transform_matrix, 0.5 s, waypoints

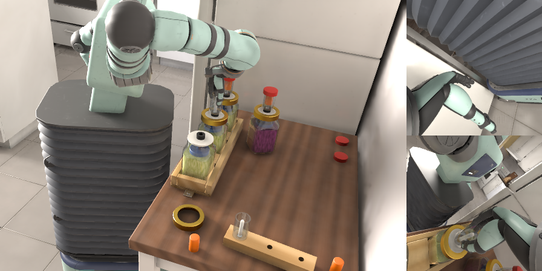R 307 -250 1009, 0 0 -100, -24 97 0, 30, tips 12 17 105, 18 59 106, 3 59 106. L 53 285 513, 0 0 -100, -65 76 0, 81, tips 13 10 103, 18 -89 104, 3 -89 105. Base. Camera 183 -1212 1521, 9 83 -55, 100 -5 8
right matrix: -0.970 -0.243 -0.001 0.307 -0.243 0.970 0.002 -0.250 0.000 0.002 -1.000 1.009; gripper: 0.030; thumb: 0.012 0.017 0.105; index: 0.018 0.059 0.106; middle: 0.003 0.059 0.106
left matrix: -0.763 -0.646 0.000 0.053 -0.646 0.763 -0.002 0.285 0.001 -0.002 -1.000 0.513; gripper: 0.081; thumb: 0.013 0.010 0.103; index: 0.018 -0.089 0.104; middle: 0.003 -0.089 0.105
base: 0.000 0.000 0.000

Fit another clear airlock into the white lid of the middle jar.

right matrix: -0.970 -0.242 -0.001 0.307 -0.242 0.970 0.003 -0.250 0.001 0.003 -1.000 1.029; gripper: 0.048; thumb: 0.012 0.008 0.105; index: 0.018 0.070 0.106; middle: 0.003 0.069 0.106
left matrix: -0.763 -0.646 0.000 0.052 -0.646 0.763 -0.001 0.285 0.001 -0.001 -1.000 0.513
